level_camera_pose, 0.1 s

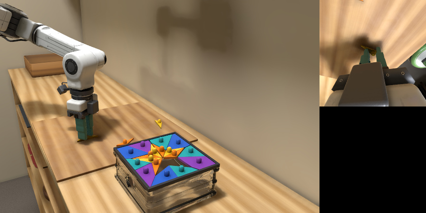R -229 409 794, 0 100 0, -35 0 -94, 22. Base. Camera 440, 1 37 93, 100 -2 0
R443602448500600500465500406022 B500500500

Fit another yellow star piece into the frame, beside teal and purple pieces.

R443602448500600500465500406000
